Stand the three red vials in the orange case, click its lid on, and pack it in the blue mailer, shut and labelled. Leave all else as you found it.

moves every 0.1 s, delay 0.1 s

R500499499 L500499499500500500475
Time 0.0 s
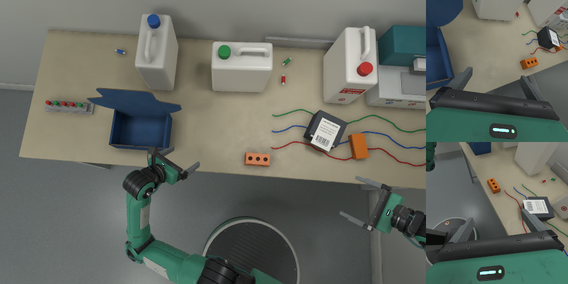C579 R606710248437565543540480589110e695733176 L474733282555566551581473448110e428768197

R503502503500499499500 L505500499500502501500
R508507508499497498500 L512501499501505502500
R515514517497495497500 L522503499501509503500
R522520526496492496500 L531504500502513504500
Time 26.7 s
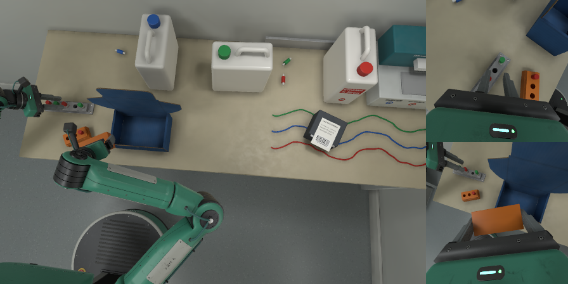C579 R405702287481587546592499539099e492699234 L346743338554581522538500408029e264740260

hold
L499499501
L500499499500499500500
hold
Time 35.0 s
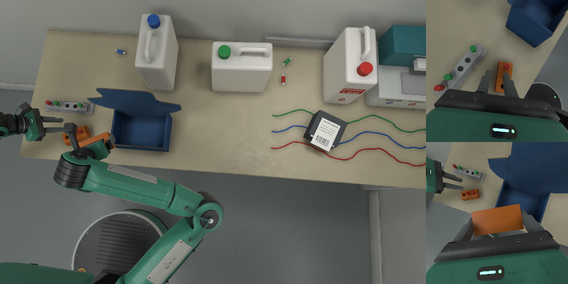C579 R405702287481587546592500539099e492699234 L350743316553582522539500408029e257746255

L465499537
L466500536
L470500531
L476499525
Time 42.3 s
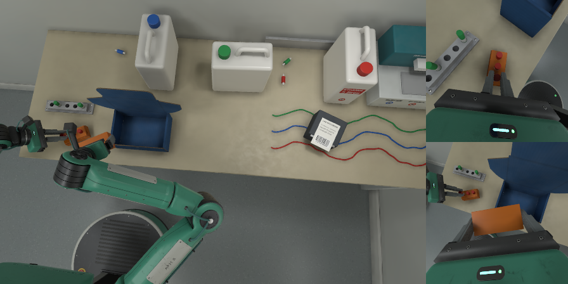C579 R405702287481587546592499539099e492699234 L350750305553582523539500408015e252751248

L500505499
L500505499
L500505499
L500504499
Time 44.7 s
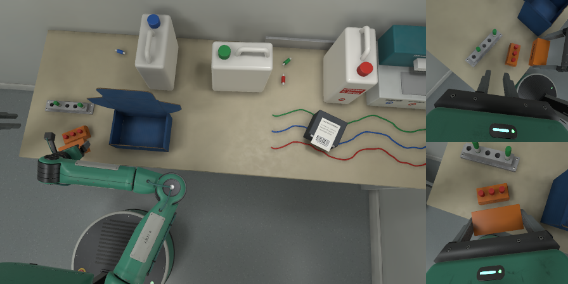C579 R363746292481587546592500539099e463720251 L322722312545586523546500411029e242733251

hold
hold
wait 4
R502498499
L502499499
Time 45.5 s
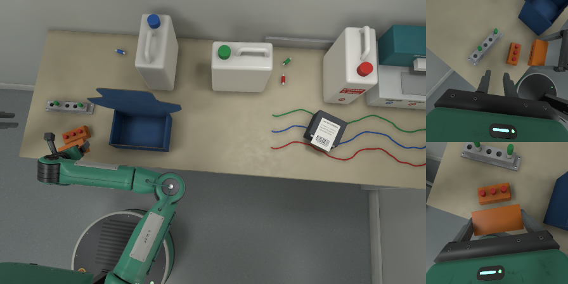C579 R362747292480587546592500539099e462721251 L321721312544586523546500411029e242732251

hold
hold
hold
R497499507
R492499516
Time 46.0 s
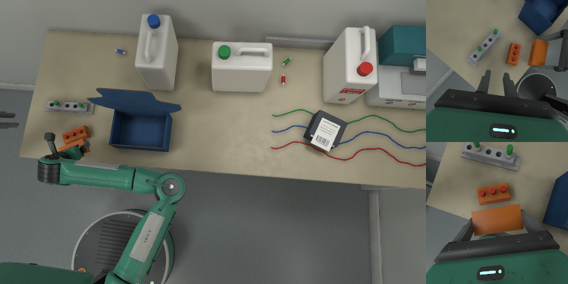C579 R363747292480587546592500539099e462721251 L322721312544587523546500411029e242732251

R488500526
R486500531
R486500529
R489501524501501500500
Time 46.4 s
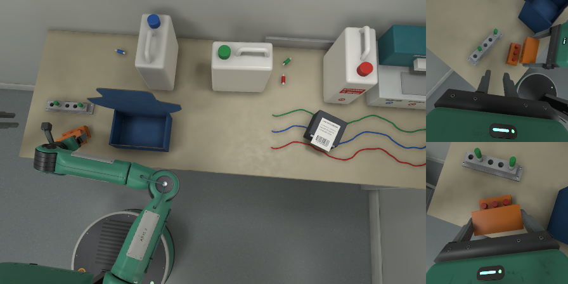C579 R358747302481587545592500539099e456720254 L322721312544587523546500411029e242732251

R494506515
R497511507
R500513501
R501511499
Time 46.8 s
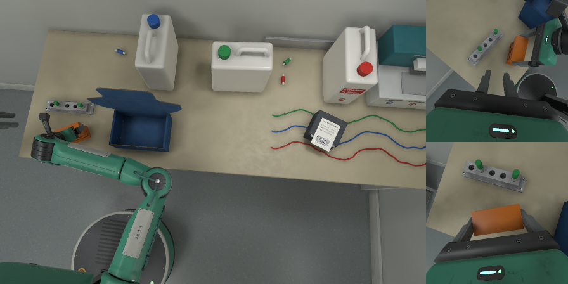C579 R354750309481587546592500538099e451721255 L322721312544587523546500411029e242732251

R501506499
hold
hold
hold
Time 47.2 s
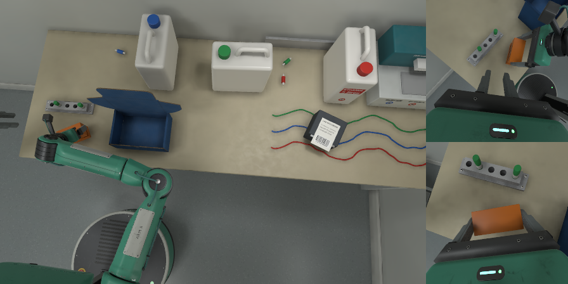C579 R354753310481587546593500538099e452723255 L322721312544586523546500411029e242732251

R501500499
R500503499
R500506499
R501506499
R501506498
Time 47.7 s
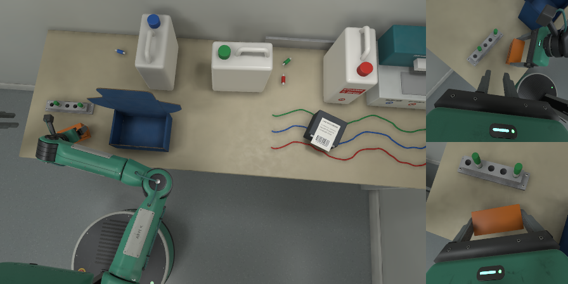C579 R354755310481587546593500538099e451724254 L322721312544586523546500411029e242732251

R501506498
R501506499
R501509499
R501512499
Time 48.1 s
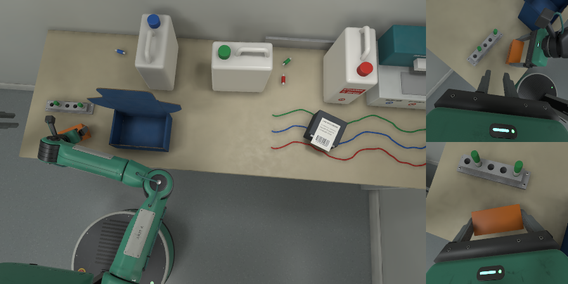C579 R354756310480586547593500538099e452725254 L322721312544586523546500411029e242732251

R501514499
R501515499
R501516499
hold
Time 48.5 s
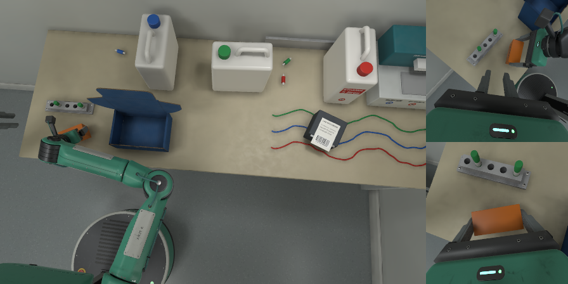C579 R354756310480586547593501538099e452725254 L322721312544586523546500411029e242732251

hold
R501501499
R501500499
R501492499
R502482498
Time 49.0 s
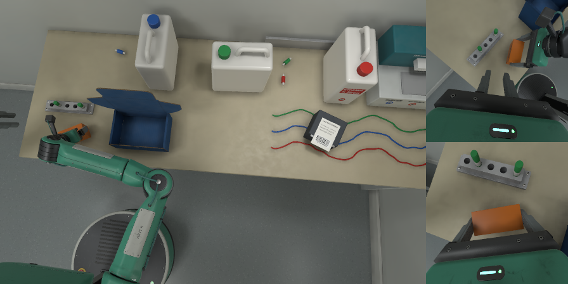C579 R354756310480586546592501538099e452725254 L322721312544587523546500411029e242732251

R502469498
R505462498
R513461498500501500500
R523465498500502500500
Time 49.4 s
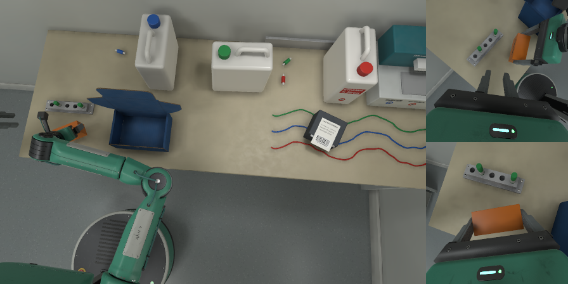C579 R356744309481587546593500538099e452719255 L322721312545586523546500411029e242732251

R536469496500503500500
R545473495500504500500
R550478494500505500500
R551481494499506500500
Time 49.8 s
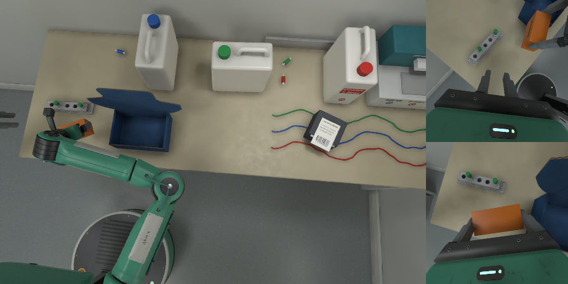C579 R371732308483587547594500533099e462713253 L322721312545586523546500411029e242732251

R552486493499508499500
R553490492500510499500
R555496491500512500500
R555499491499513500500
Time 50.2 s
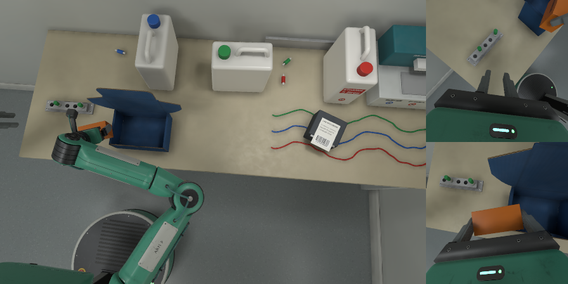C579 R393727305490587549598500521099e478711245 L322721312545586523546500411029e242732251

R554502491499514499500
R551504490500514499500
R545504491500512499500
R537503493500510500500
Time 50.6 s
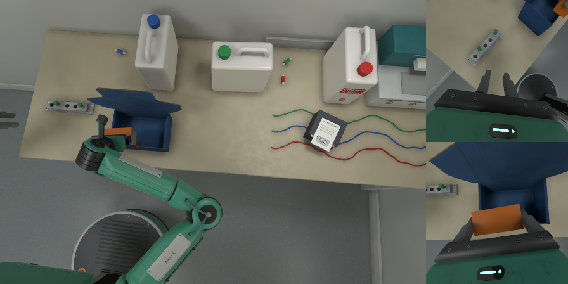C579 R416728301500587549600500501099e492711234 L322721312544586523546500411029e242732251

R526502495499507500500
R516501496499504500500
R507499497500502499500
R502499498
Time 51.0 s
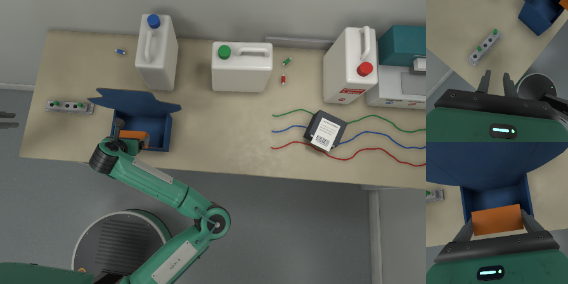C579 R426729299504588548600500492099e498712227 L322721312544587523546500411029e242732251

hold
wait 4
R499499499
hold
hold
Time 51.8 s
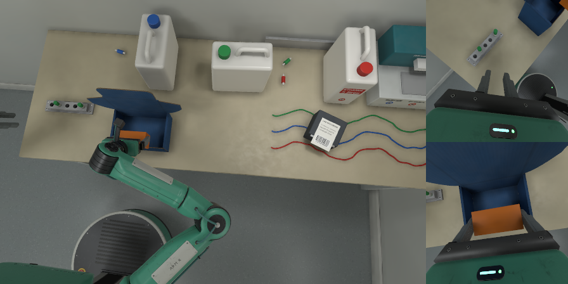C579 R426729299505588548600499492099e498712227 L322721312544587523546500411029e242732251

hold
R500499507
R500501516501500501500
R499504526
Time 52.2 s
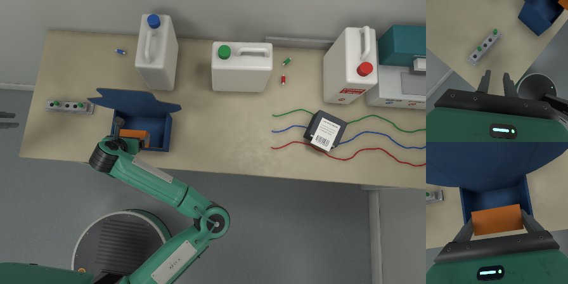C579 R426729301505587548600499492099e498712228 L322721312544587523546500411029e242732251

R499509532502500501500
R499519528
R500529520
R501532511
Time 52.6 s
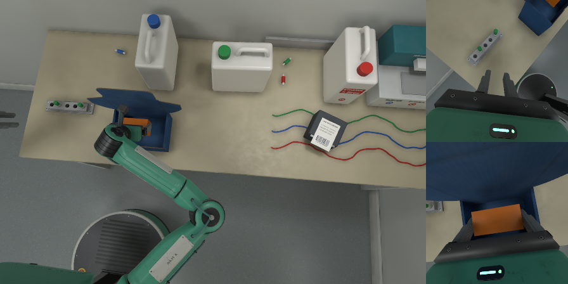C579 R425736313504587549600500492099e494715231 L322721312544587523546500411029e242732251

R501530506
R501525503e499510498
R500521501e499507499
R500517500
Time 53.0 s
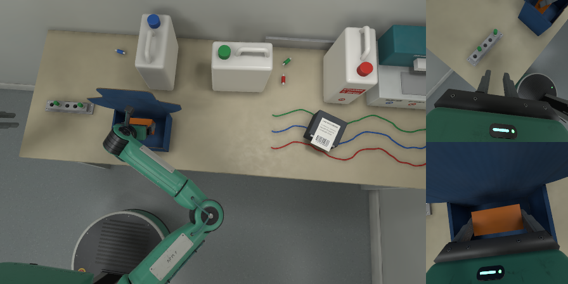C579 R426748317504587550600500492099e493720231 L322721312544587523546500411029e242732251

R500516499
R500514499
R500510498
R500505498
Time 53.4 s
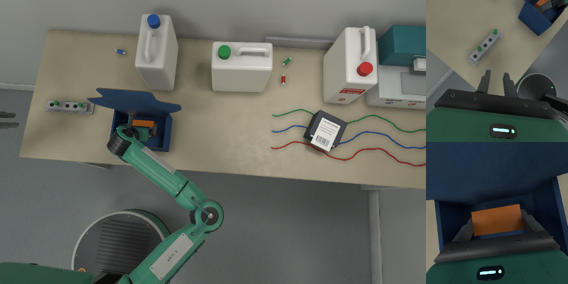C579 R426755317504587550600500492099e493723230 L322721312544587523546500411029e242732251

hold
R500501499
hold
R500499499500500500500
L500499499
hold
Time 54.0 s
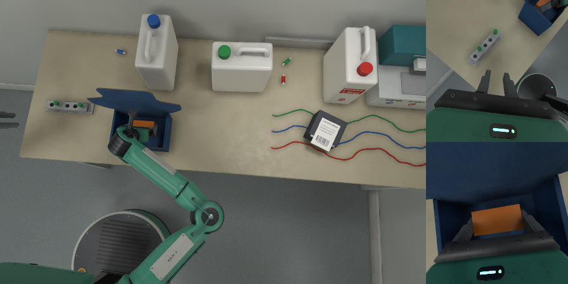C579 R426756317503586551600501492099e494724229 L322721312544587523546500411029e242732251

hold
R500499499500500500511
hold
hold
R500493497
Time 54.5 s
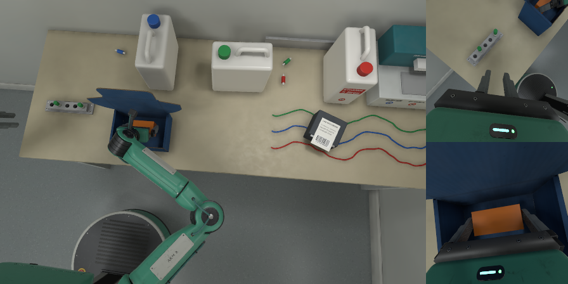C579 R426756317503586551600501492110e494724229 L322721312544587523546500411029e242732251

R500485495499500499500
R500471492
R500459489 L501499499500500500495
R504451488500498500500 L506498501500501501500
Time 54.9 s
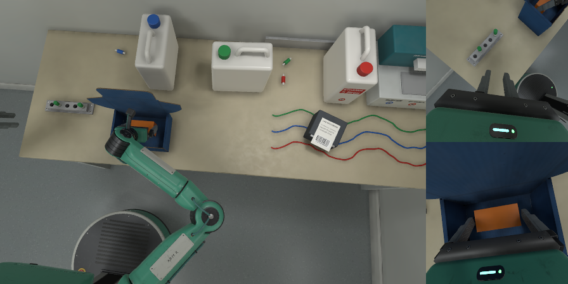C579 R425750315504587550600500492110e494721230 L322721312544587523546500411029e242732251

R509450488500494500500 L514497504500503501500
R518459490499489500500 L525496508500507501500
R526472493498484500460 L535496512500509501500
R531481496498482500460 L543494515500511501500e531483525
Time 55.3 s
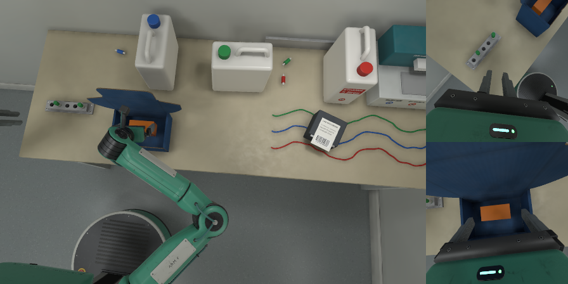C579 R429730310500587550600500501110e498713228 L327720314545587521542500409024e247731255

R531484496499481500460 L545494516499512501500e533479525
R530485496499481499460 L545493516500513501500
R530484496499481499460 L545494516500513501500
R530484496498481499476 L545494516500512501500
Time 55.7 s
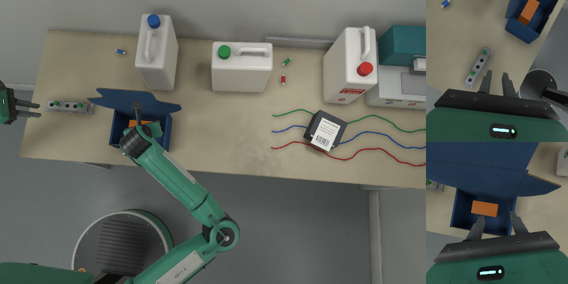C579 R442723309487588546596499528048e506710219 L346718321546588512525500403024e261724266

R530485495498481500500 L545493516500512501500
R530485495499481499500 L544493516500512501500
R530485495499481499500 L542494515500512501500
R528485497499481499500 L535495513500510501500
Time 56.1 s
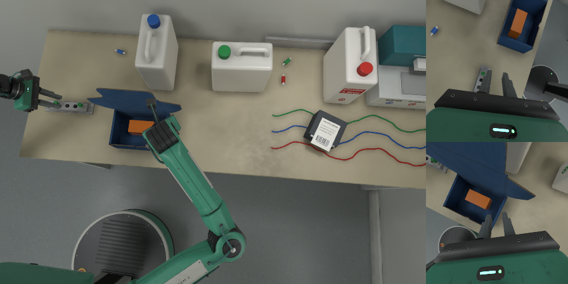C579 R455717307476589539585499553024e510708212 L365716328545589502507499400024e281716273

R526486498498481499500 L528496510501508500500
R522489502499481499500 L519497507501505500500
R516492507499481499500 L512497505500503500500
R510496512499481498500 L505498502500502500500
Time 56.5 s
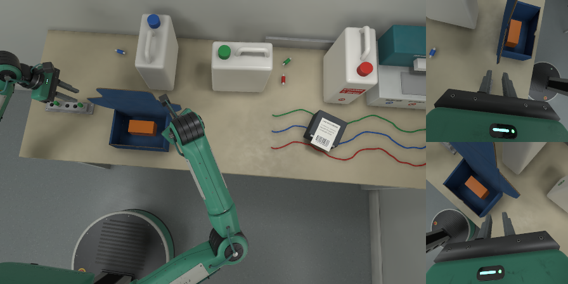C579 R467712307468590529566499575024e510706212 L379714332544590497494499400024e296709276

R505499517499481498500 L501499500
R502502520499481498500
R501503521499481498500
R501502521499481497500
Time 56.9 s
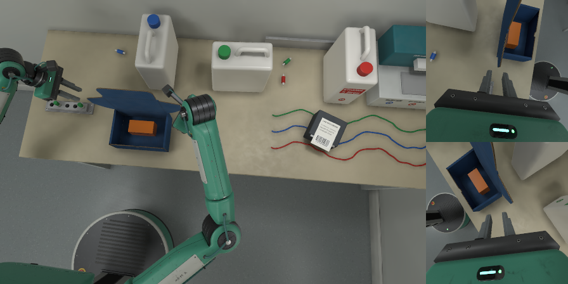C579 R470712314463591518543500590024e504703221 L380714333543590496493499400024e298708276

R501502521499482497500
R500502518500484498500
R500502514500487499500
R501501509500491499500
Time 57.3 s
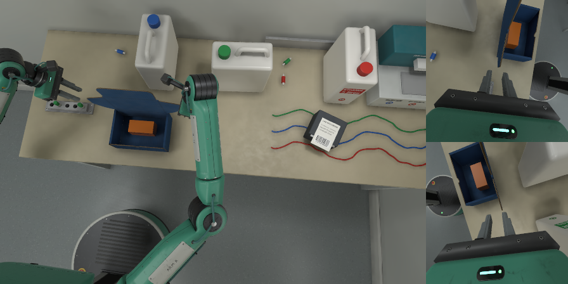C579 R471713323462592506518501598024e494699233 L380714333543590496493499400024e298708276

R500500506500494499500
hold
R498499500500499499500
R499499499
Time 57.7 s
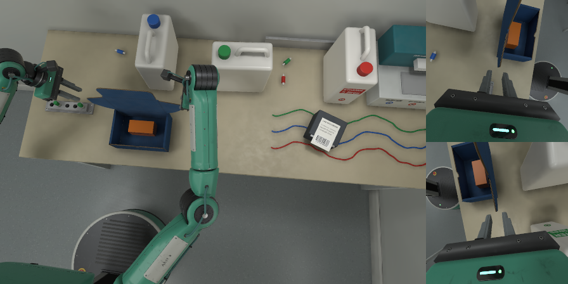C579 R472714326463593502508501600024e488696237 L380714333543590496493499400024e298708276

hold
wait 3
L498499499
R498499498 L497499499
hold
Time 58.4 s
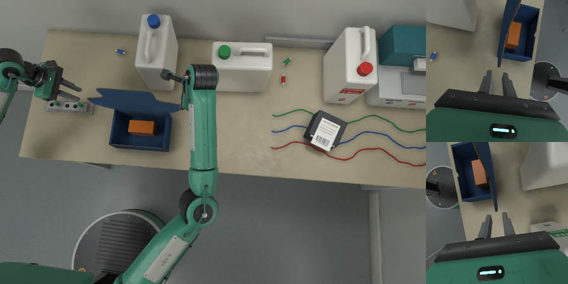C579 R472714326463593502508501600024e488696238 L380714333543590496493499400024e298708276

hold
hold
R495506498501500500500 L502504497501500500500
R491514497502500500500 L506509496
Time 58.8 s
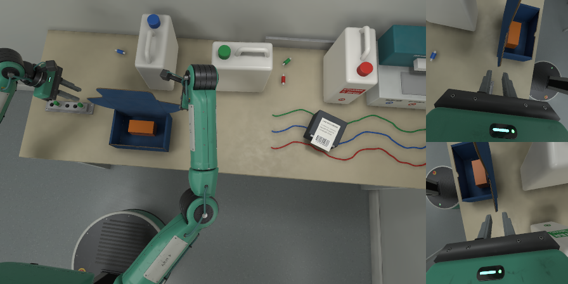C579 R472714326463593502508501600024e488696238 L380714333543590496493499400024e297708276

R490519498502500501500 L509513495502500499500
R491518499 L510515496
R492515499 L508516497
R493512499 L507514498
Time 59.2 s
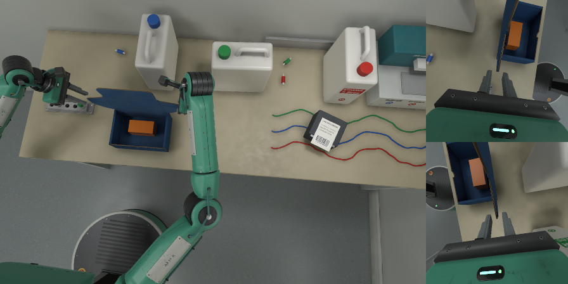C579 R468722326462593504507499600024e491702236 L384720332544590498493501400024e298712276

R496506499 L505512498
L503509498
L501504499
hold
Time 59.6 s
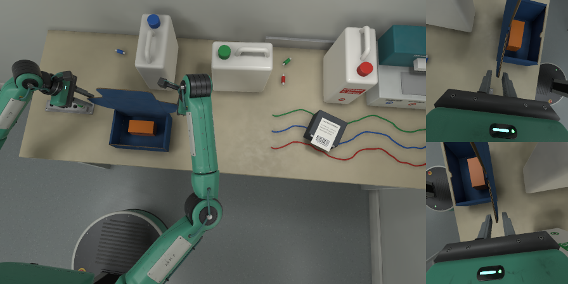C579 R467725326462593504508499600024e491704235 L387725332544590498493501400024e299715275

hold
R498498499500500500497 L498499499500500500497
hold
R499499499500500499497 L499499499500500500497
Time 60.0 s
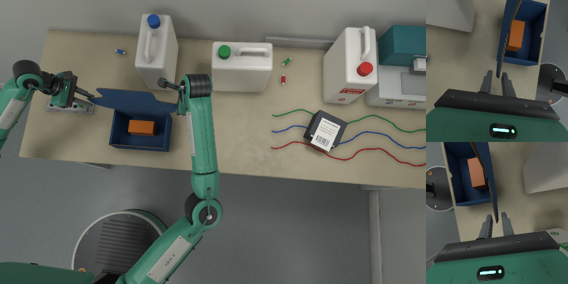C579 R467725326462593504508499600021e491704235 L387725332544590498493501400021e299715275

hold
R499499498500500500497 L499499498500500500497
hold
R499498499500500500497 L498499499500500500497
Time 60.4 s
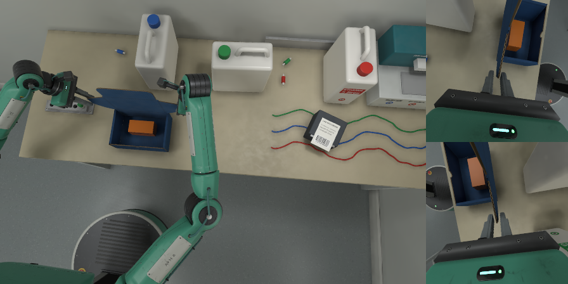C579 R467725326463593504508499600015e491704235 L387726332544590498493501400016e299715275

hold
R498499499501500500497 L499499499501500500497
hold
R499499498500500500497 L499499499500500500497
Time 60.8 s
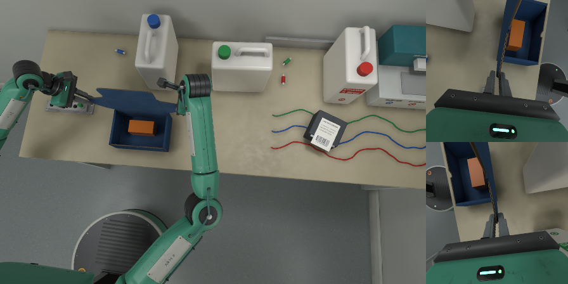C579 R467725326463593504508498600008e491704235 L386726332544590498493502400010e299715275

R499498499
L499498499500500500497
hold
hold
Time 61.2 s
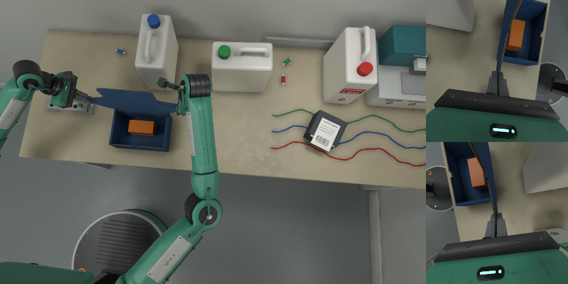C579 R467725326462593504508499600003e491704235 L387725332544590498493501400002e299715275

hold
R498499496500505500500 L499499496500495500500e500505499
R498499493500511500500 L499499492500490500507e496510498
R497499489500515500500 L500499489500485500500
R497499488501518500500 L500499488500483500500
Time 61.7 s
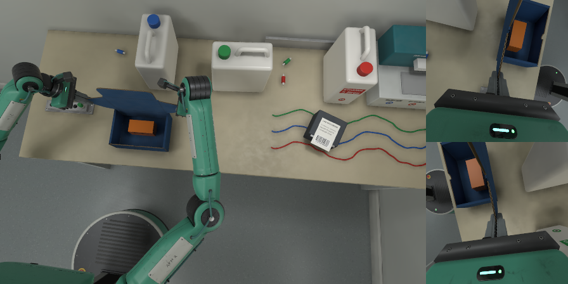C579 R467725325463593507515499599003e494705233 L386725330544590501500502400002e298717275

R495499488501519500500 L501499488500482500500
R495499489500519500500 L502499488500481499500
R494499489500519500500 L503500488500481500500
R493499489501519500500 L503500488501481500500
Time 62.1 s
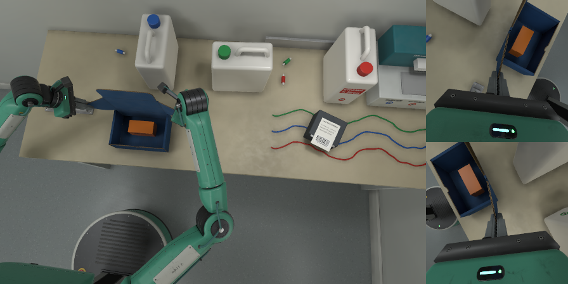C579 R466725321466592517541498591003e501708225 L387725326543590513526502403002e293720274

R492499489501519500500 L504500488501481500500
R492500490501518500500 L505500488501481500500
R491500490501518500500 L506500489501481500500
R491500491502519500500 L507500489501481499500e510504500
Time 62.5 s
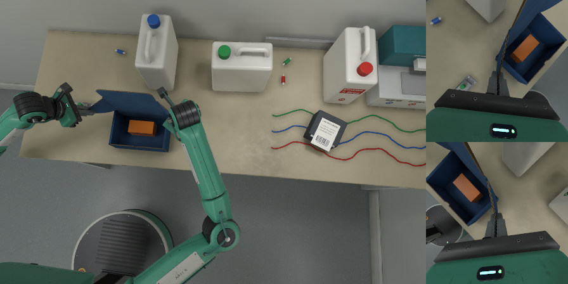C579 R463725316472592527565497576003e505710219 L389726321538589526552503415002e292722274

R490500491502519500500 L507500490501481499500e512504500
R490500491502518501500 L508500490501481499500e514504500
R489501492502518501500 L508501490502482499500
R489501492503518501500 L508502490503482499500
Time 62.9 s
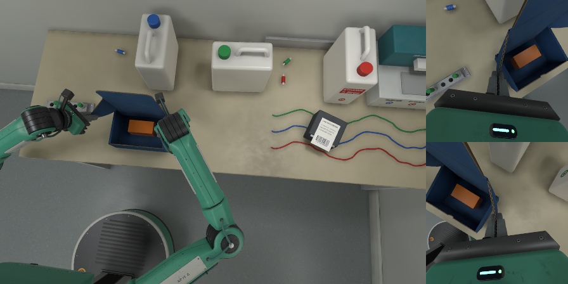C579 R460725313480591537583496555003e508710215 L392726317530588538574503433002e296723274

R489502492504518501500 L509502491503482499500
R489502493504518501500 L509502491504481498500e514495501
R488503494504518501500 L510502492504482498500e509485503
R488503494505518501500 L509503492505482498500e507478504
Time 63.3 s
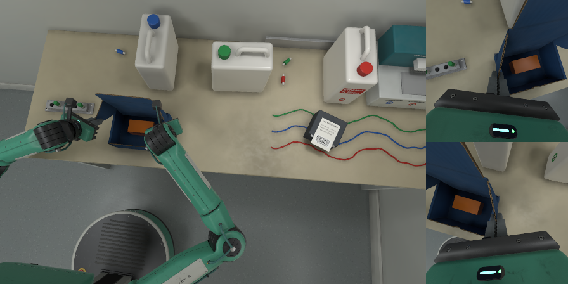C579 R456726310489588546595496530003e510711212 L395727313521585549589504455002e302723274

R488504494506517502500 L509503493506482497500e507476504
R489504494507517502500 L509504493506483497500e509473504
R489506493509515502500e501506498 L508505492508485496500e509478502
R491508493511513502500 L507507492511487496500e510485501
